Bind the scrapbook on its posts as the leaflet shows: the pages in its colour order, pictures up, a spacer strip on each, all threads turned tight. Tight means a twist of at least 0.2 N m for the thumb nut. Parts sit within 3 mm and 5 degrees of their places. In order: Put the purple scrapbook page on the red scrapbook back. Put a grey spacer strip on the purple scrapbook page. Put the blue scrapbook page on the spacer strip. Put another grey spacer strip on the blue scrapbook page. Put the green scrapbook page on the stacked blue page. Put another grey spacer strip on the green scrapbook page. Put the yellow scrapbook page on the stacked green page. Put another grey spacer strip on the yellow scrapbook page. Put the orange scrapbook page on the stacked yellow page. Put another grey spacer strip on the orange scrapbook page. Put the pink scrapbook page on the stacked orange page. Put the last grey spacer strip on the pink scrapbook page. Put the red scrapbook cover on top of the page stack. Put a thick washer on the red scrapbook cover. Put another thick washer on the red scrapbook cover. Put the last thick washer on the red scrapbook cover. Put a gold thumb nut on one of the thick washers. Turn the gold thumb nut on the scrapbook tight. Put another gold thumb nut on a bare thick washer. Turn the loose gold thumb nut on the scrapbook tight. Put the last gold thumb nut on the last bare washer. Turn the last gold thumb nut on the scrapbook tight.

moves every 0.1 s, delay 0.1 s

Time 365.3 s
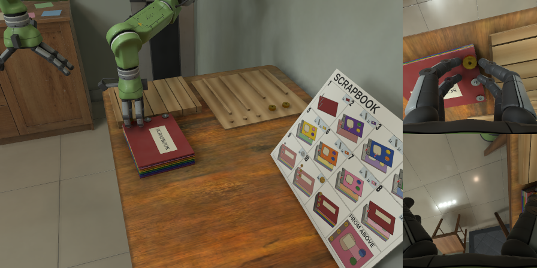C537 R374621476500600500600500505126t518400627i518603629m482601629r482397628e393569551 L446654468500600499489501599031t518523647i518476646m482477647r482523647e478575537

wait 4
L501499502
Lt500497500i500502500m500503500r500497500
Lt500494500i500504500m500505500r500495500
Lm500505500
Lt500494500i500504500m500505500r500495500
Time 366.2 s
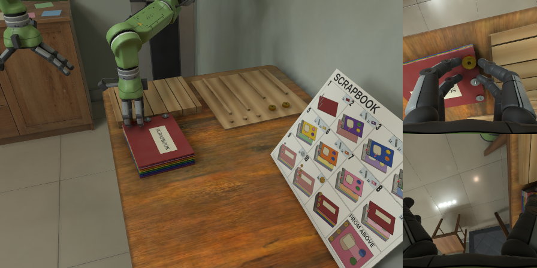C537 R374621476500600500600500505126t518400627i518603629m482601629r482397628e393569551 L446654468500600500489501599027t518521647i518478646m482479647r482521647e478575537

Lt500497500i500499500m500505500r500495500
Lt500500499i500499500m500505500r500495500
Lt500500499m500505500r500495500
Lm500505500r500495500
Lt500496499i500504499m500503499r500497499
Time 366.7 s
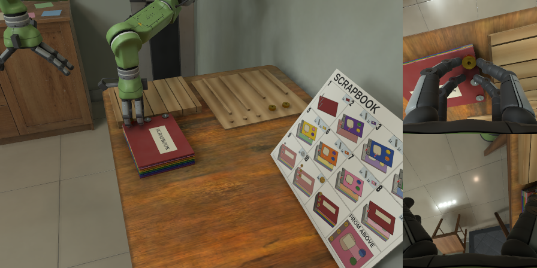C537 R374620476500600500600500505126t518400627i518603629m482601629r482397628e393569551 L446654468500600500489501599025t518518647i518478647m482486647r482514647e478575537

Lt500491498i500511497m500509496r500491496
Lt500487495i500518494m500514493r500486493
Lt500487495i500518493m500514493r500486493
Lt500486494i500519493m500511495r500489495
hold
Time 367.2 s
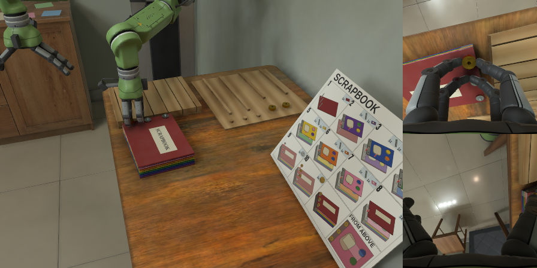C537 R374620476500600500600500505126t518400627i518603629m482601629r482397628e393569551 L446655468500600500489500599020t518516646i518480646m482494643r482506643e478575537

hold
Lt500482492i500524490m500516492r500484492
L501500501t500481492i500526489m500517491r500483491
L501501501
L501502501m500517491
L501503501
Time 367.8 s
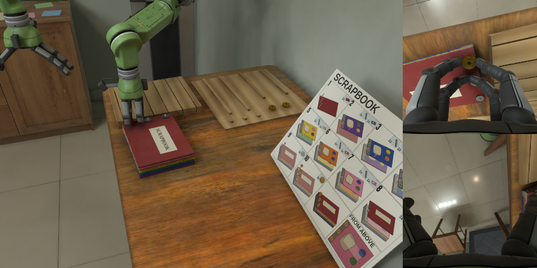C537 R374620476500600500600500505126t518400627i518603629m482601629r482397628e393569551 L446655468500600499489501599019t519516646i518481646m482495643r482505643e478575537

L501503501
L501503500501504500500
L501503499501512500500
L501503498500518500500
L500502498500521500500
